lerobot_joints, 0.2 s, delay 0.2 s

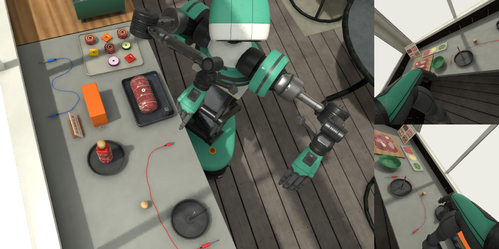R joints 128 13 -82 95 -94 97 -98, 424 77 365, 0 0 -100, 100 0 0, 72, tips 15 -12 123, 15 105 124, 6 44 77, -10 40 70, -22 40 63. L joints -34 78 85 111 90 -98 9, 356 478 334, 0 0 -100, -100 0 0, 96, tips 15 12 123, 21 -106 124, 4 -106 125, -13 -107 122, -28 -104 102. Torso joints 266. Base. Camera 926 303 1422, -40 -18 -90, -60 80 10
{"right_j1.pos": 128.0, "right_j2.pos": 12.6, "right_j3.pos": -82.0, "right_j4.pos": 95.3, "right_j5.pos": -94.1, "right_j6.pos": 97.3, "right_j7.pos": -97.9, "right_grip.pos": 75, "right_thumb_x.pos": 15.1, "right_thumb_y.pos": -12.3, "right_thumb_z.pos": 123.0, "right_index_x.pos": 15.2, "right_index_y.pos": 105.4, "right_index_z.pos": 123.7, "right_middle_x.pos": 5.8, "right_middle_y.pos": 43.6, "right_middle_z.pos": 77.2, "right_ring_x.pos": -9.8, "right_ring_y.pos": 39.5, "right_ring_z.pos": 69.7, "right_little_x.pos": -21.7, "right_little_y.pos": 39.5, "right_little_z.pos": 63.2, "left_j1.pos": -34.0, "left_j2.pos": 77.5, "left_j3.pos": 84.6, "left_j4.pos": 111.0, "left_j5.pos": 90.1, "left_j6.pos": -98.0, "left_j7.pos": 8.6, "left_grip.pos": 100, "left_thumb_x.pos": 15.0, "left_thumb_y.pos": 12.0, "left_thumb_z.pos": 123.1, "left_index_x.pos": 21.1, "left_index_y.pos": -105.7, "left_index_z.pos": 124.2, "left_middle_x.pos": 4.0, "left_middle_y.pos": -106.2, "left_middle_z.pos": 125.3, "left_ring_x.pos": -12.5, "left_ring_y.pos": -106.9, "left_ring_z.pos": 121.5, "left_little_x.pos": -28.1, "left_little_y.pos": -104.4, "left_little_z.pos": 102.2, "t1.pos": 265.6, "forward.pos": 0.0, "left.pos": 0.0, "turn_left.pos": 0.0}

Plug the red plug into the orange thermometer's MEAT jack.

{"right_j1.pos": 127.8, "right_j2.pos": 12.8, "right_j3.pos": -81.9, "right_j4.pos": 95.5, "right_j5.pos": -94.1, "right_j6.pos": 97.0, "right_j7.pos": -97.7, "right_grip.pos": 71, "right_thumb_x.pos": 15.1, "right_thumb_y.pos": -9.3, "right_thumb_z.pos": 124.0, "right_index_x.pos": 15.2, "right_index_y.pos": 96.4, "right_index_z.pos": 125.7, "right_middle_x.pos": 6.0, "right_middle_y.pos": 43.9, "right_middle_z.pos": 74.7, "right_ring_x.pos": -9.7, "right_ring_y.pos": 40.3, "right_ring_z.pos": 66.5, "right_little_x.pos": -21.0, "right_little_y.pos": 39.0, "right_little_z.pos": 59.7, "left_j1.pos": -34.0, "left_j2.pos": 77.5, "left_j3.pos": 84.6, "left_j4.pos": 111.0, "left_j5.pos": 90.1, "left_j6.pos": -98.0, "left_j7.pos": 8.6, "left_grip.pos": 100, "left_thumb_x.pos": 15.0, "left_thumb_y.pos": 12.0, "left_thumb_z.pos": 123.1, "left_index_x.pos": 21.1, "left_index_y.pos": -105.7, "left_index_z.pos": 124.2, "left_middle_x.pos": 4.0, "left_middle_y.pos": -106.2, "left_middle_z.pos": 125.3, "left_ring_x.pos": -12.5, "left_ring_y.pos": -106.9, "left_ring_z.pos": 121.5, "left_little_x.pos": -28.1, "left_little_y.pos": -104.4, "left_little_z.pos": 102.2, "t1.pos": 265.6, "forward.pos": 0.0, "left.pos": 0.1, "turn_left.pos": 0.0}
